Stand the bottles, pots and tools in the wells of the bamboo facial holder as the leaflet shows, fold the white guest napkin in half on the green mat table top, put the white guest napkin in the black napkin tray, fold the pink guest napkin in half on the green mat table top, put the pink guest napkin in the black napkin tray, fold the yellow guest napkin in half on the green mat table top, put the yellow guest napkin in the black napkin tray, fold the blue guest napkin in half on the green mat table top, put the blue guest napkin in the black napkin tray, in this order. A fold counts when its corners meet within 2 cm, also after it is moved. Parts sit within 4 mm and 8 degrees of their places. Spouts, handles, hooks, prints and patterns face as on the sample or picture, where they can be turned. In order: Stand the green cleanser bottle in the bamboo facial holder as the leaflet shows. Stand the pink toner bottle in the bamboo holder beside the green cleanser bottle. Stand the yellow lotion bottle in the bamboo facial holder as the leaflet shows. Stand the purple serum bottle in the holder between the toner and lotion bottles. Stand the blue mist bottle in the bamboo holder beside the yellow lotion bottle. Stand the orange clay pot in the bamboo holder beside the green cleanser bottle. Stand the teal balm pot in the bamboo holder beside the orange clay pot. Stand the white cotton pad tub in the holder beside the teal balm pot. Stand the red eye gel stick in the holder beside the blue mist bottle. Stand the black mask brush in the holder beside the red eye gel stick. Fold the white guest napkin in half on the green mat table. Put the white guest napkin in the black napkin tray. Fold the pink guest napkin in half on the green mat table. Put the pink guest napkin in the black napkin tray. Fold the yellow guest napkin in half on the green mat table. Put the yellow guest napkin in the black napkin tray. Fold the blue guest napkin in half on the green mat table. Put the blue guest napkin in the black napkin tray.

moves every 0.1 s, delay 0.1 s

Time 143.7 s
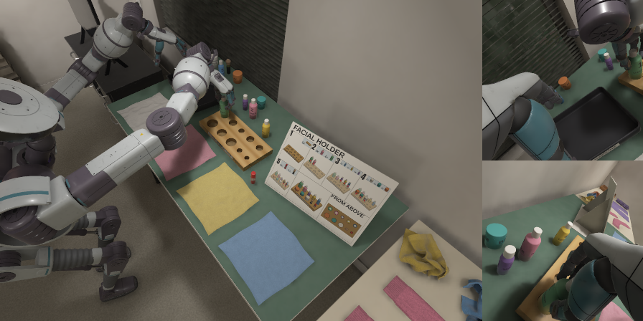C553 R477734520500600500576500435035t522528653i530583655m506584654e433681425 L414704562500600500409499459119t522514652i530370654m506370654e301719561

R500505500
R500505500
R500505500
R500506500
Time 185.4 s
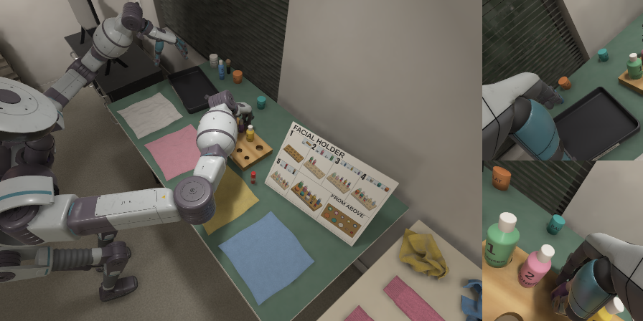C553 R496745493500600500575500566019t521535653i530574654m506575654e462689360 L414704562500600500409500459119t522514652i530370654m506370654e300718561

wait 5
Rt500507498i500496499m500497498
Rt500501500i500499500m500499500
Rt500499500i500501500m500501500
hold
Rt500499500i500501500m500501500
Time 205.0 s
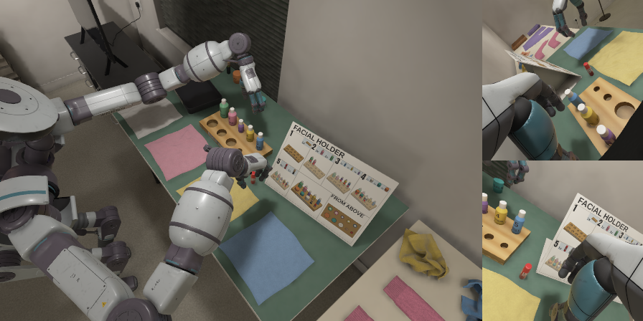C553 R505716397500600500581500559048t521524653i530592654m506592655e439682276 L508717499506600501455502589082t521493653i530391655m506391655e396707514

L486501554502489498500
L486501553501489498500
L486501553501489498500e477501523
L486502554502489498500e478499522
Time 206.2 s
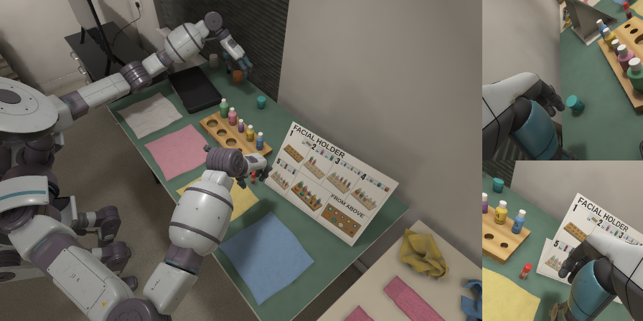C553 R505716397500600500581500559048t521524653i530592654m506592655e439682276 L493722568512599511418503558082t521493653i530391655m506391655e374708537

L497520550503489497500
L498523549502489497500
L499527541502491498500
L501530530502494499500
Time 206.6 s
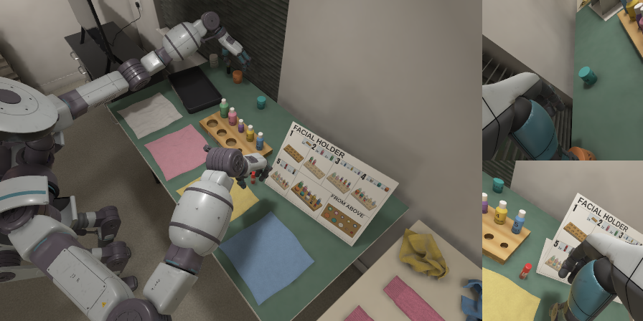C553 R505716397500600500581500559048t521524653i530592654m506592655e439682276 L492730589513598515411505544082t521493653i530391655m506391655e374705537

L502529517
L502524507
L502514501
hold
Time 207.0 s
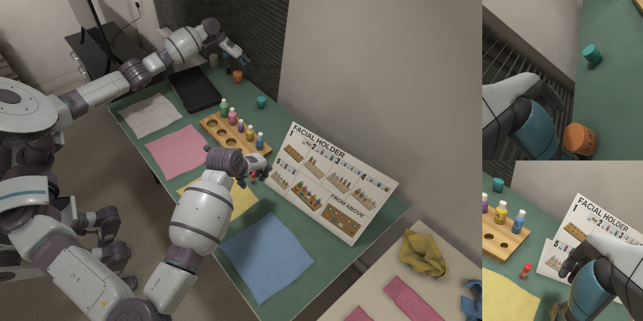C553 R506716397500600500581500559048t521524653i530592654m506592655e439682276 L493741595513598517409505541082t521493653i530391655m506391655e375707536

hold
hold
L499511500
L499522501
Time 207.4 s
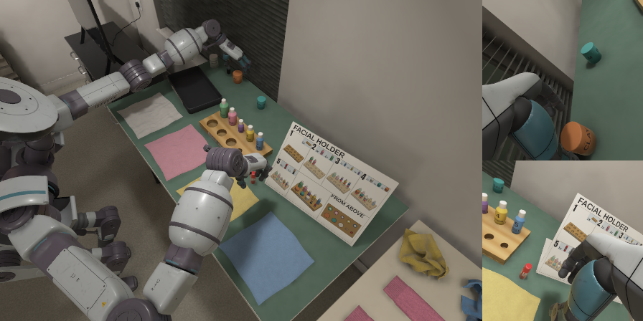C553 R505716397500600500581500559048t521524653i530592654m506592655e439682276 L493741595513598517409505541082t521493653i530391655m506391655e375708536

L499526501
L500518500
L500509499
hold
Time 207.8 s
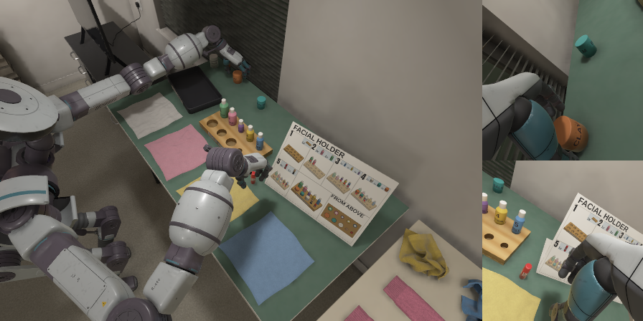C553 R506716397500600500581500559048t521524653i530592654m506592655e439682276 L493750595513598517409505541082t521493653i530391655m506391655e374712536

L500499500
hold
Lt500498500m500502500
Lt500495500i500503500m500505500
hold
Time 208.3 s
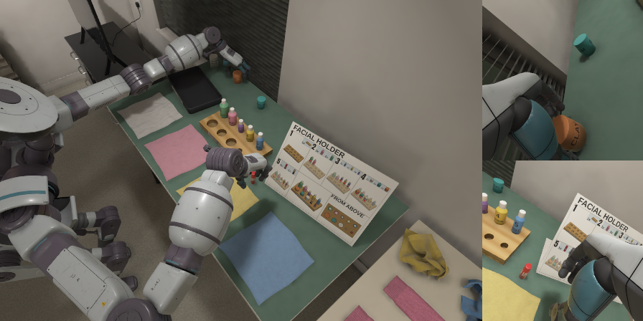C553 R505716397500600500581500559048t521524653i530592654m506592655e439682276 L493750595513598517409505541081t521493653i530391655m506392655e374712536

Lt500496500i500504500m500505500
Lt500496500i500504500m500505500
Li500504500m500505500
Lt500496500i500504500m500505500
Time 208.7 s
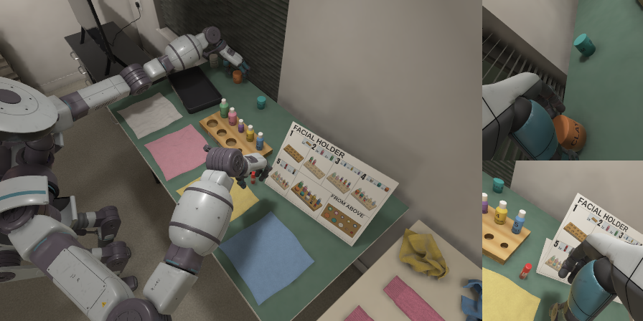C553 R505716397500600500581500559048t521524653i530592654m506592655e439682276 L493750595513598517409505541070t521487653i530396655m506398655e374712536

Lt500496500i500504500m500505500
Li500504500m500505500
Lt500496500i500505500m500505500
Lt500496500i500505500m500505500
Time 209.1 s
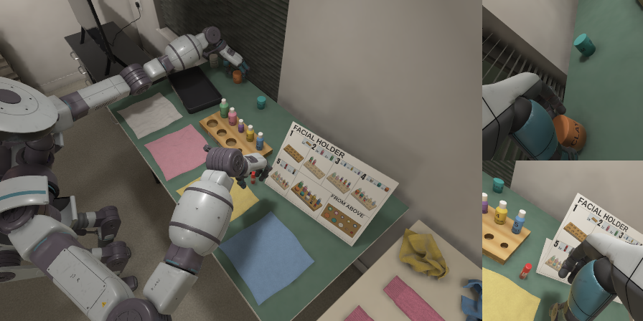C553 R505716397500600500581500559048t521524653i530592654m506592655e439682276 L493750595513598517409505541060t521483653i530401655m506404655e374712536

Lt500496500i500505500m500505500
Lt500496500i500506500m500501500
Lt500496500i500506500m500499500
Lt500496500i500506500
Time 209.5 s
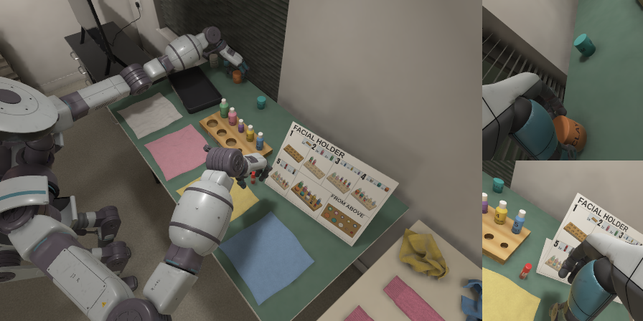C553 R506716397500600500581500559048t521524653i530592654m506592655e439682276 L493750595513598517409505541051t521479653i530407655m506408655e374712536

Lt500495500i500502500
Lt500497499i500503499m500502499
Lt501491499i500507499m500505499
Lt501485497i500511497m500506498
Lt501484497i500512498m500506499
Lt501483497i500512498m500506499
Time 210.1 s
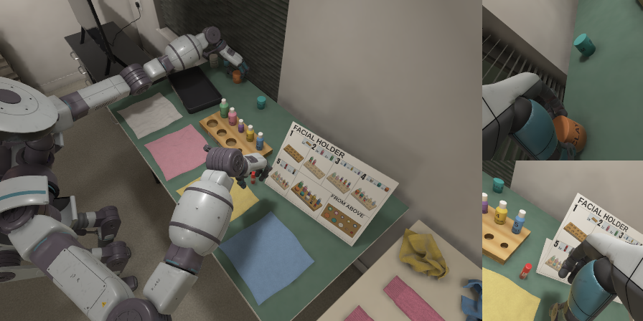C553 R506716397500600500581500559048t521524653i530592654m506592655e439682276 L493750595513598517409505541046t521476653i530411654m506409654e374712536

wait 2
Lt502483497
hold
L500498500
L500488500
L500475499
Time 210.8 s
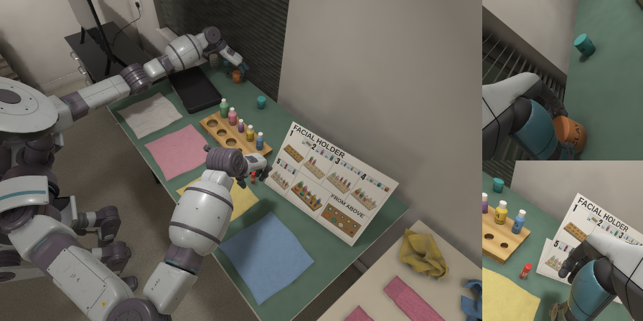C553 R506716397500600500581500559048t521524653i530592654m506592655e439682276 L493750595513598517409505541046t522476653i530411655m506409654e374712536

L495462492e490493509
L489459484
L481471475
L476488467
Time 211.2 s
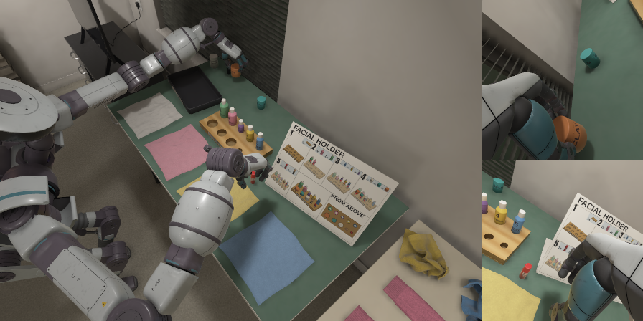C553 R506716397500600500581500559048t521524653i530592654m506592655e439682276 L490735591513598518409505541046t522476653i530411655m506409655e370710539

L472499460499499500500
L470499456499499500500
L468498453
L467498453
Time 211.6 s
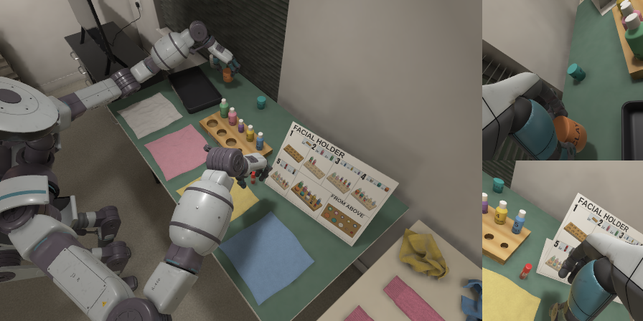C553 R506716397500600500581500559048t521524653i530592654m506592655e439682276 L477733573513597518409505540046t522476653i530411655m506409655e350727547

L468499453499499501500e463518509
L468500453
L469499452
L470499451498500500500
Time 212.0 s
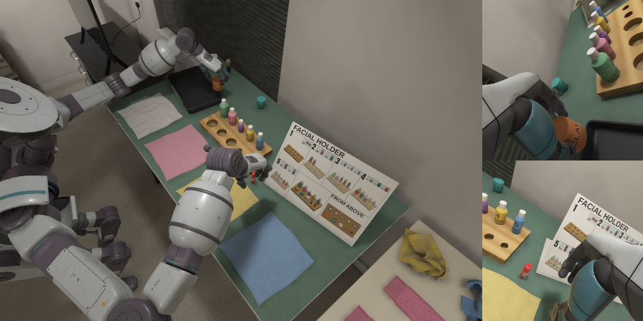C553 R505716397500600500581500559048t521524653i530592654m506592655e439682276 L465733556513597519408505539046t522476653i530411655m506409655e339732550

L474499449499499500500
L479499448
L488500445499499501500
L496501444
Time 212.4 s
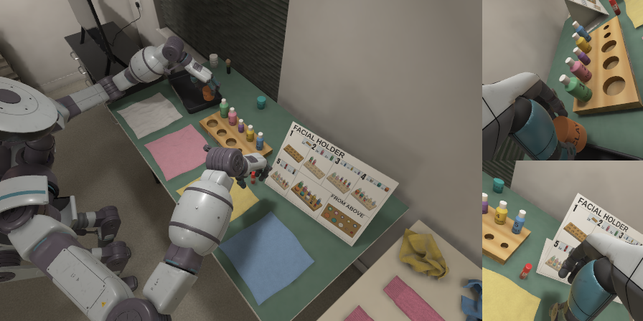C553 R505716397500600500581500559048t521524653i530592654m506592655e439682276 L455732533513597519408505538046t522476653i530411655m506409655e330738550

L505501443
L512501445
L515503449499499500500
L515505455
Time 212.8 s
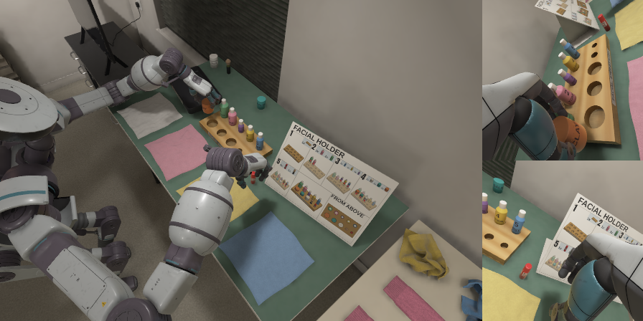C553 R505716397500600500581500559048t521524653i530592654m506592655e439682276 L457733513513598518407505537046t522476653i530411655m506409655e336741547

L510511468
L505517483
L501516496
L499513499
